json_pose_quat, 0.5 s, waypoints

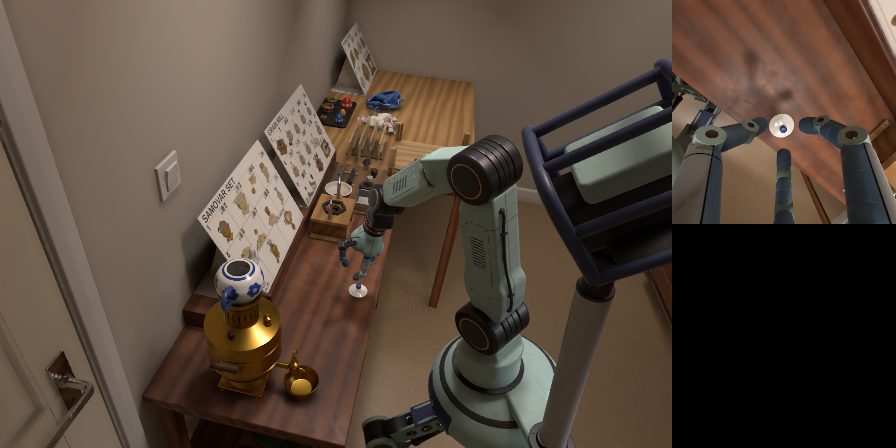R 196 -314 128, 21 -11 -97, -11 -99 8, 41, tips 0 -29 146, 24 14 146, -24 14 146. Base. Camera 474 652 1039, -17 -78 -61, -98 17 6
{"arm": {"position": [0.196, -0.314, 0.128], "rotation": [0.048, 0.992, -0.052, 0.107], "gripper": 0.041, "thumb": [0.000, -0.029, 0.146], "index": [0.024, 0.014, 0.146], "middle": [-0.024, 0.014, 0.146]}, "base": [0.000, 0.000, 0.000]}

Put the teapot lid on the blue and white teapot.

{"arm": {"position": [0.166, -0.335, 0.063], "rotation": [0.065, 0.990, -0.062, 0.104], "gripper": 0.020, "thumb": [0.000, -0.019, 0.144], "index": [0.012, 0.007, 0.142], "middle": [-0.012, 0.007, 0.142]}}
